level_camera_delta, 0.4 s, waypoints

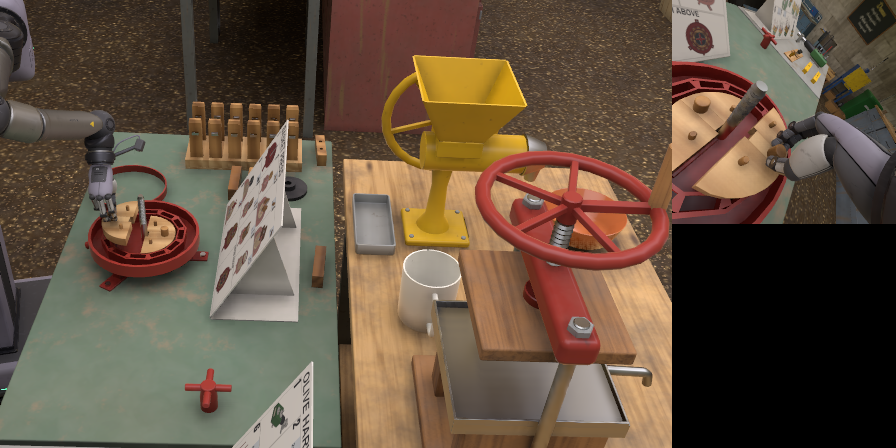R -441 1106 1453, 10 99 0, 2 0 -100, 11, tips 13 26 104, 20 50 105, 5 50 105, -8 36 47. Base. Camera 1225, 4 60 80, 100 -6 0

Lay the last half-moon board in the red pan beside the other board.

R518514500500500500489t501510497i499495499m500495498r500499501 B500500500
